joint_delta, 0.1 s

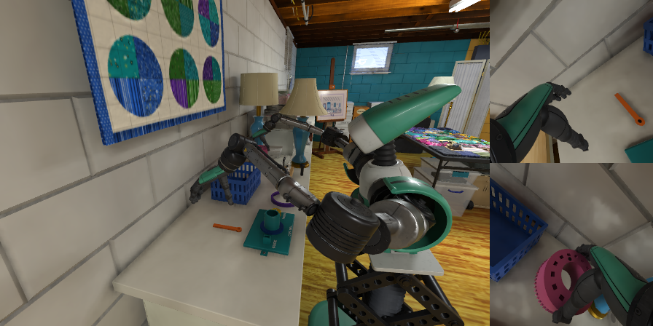R joints 121 66 -96 68 92 -69 2, 614 -481 167, 0 0 -100, 100 0 0, 96, tips 15 -22 117, 21 116 118, 4 115 120, -12 112 119, -29 108 100. L joints 127 52 -97 97 81 -76 46, 590 215 193, 0 0 -100, -100 -1 0, 96, tips 15 11 123, 21 -105 124, 4 -105 125, -13 -106 122, -28 -103 103. Torso joints 208. Base. Camera 303 800 548, 28 -90 -34, -96 -29 -1

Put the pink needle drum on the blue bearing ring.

R538515507616467455605500t498526507i499478507m501489503r501492503l500500500 L499501499501499501501500t500499500i500500500m500500500l500500500 T501
